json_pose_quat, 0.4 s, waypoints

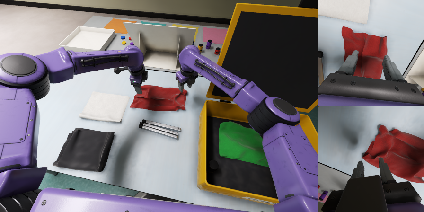R 643 -78 101, 16 -6 -99, -54 83 -14, 40. L 630 154 100, 19 -2 -98, 98 -8 19, 64. Base. Head 6 54. Camera 122 7 644, 58 6 -81, 10 -100 0
{"right": {"position": [0.643, -0.078, 0.101], "rotation": [0.066, -0.289, 0.954, -0.051], "gripper": 0.040}, "left": {"position": [0.630, 0.154, 0.100], "rotation": [0.069, 0.731, 0.676, 0.063], "gripper": 0.064}, "base": [0.000, 0.000, 0.000], "head": [0.100, 0.950]}

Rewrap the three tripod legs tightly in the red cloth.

{"right": {"position": [0.622, -0.072, 0.111], "rotation": [0.059, -0.149, 0.987, -0.018]}, "left": {"position": [0.555, 0.105, 0.106], "rotation": [0.036, 0.751, 0.658, 0.030], "gripper": 0.074}, "head": [0.100, 0.951]}
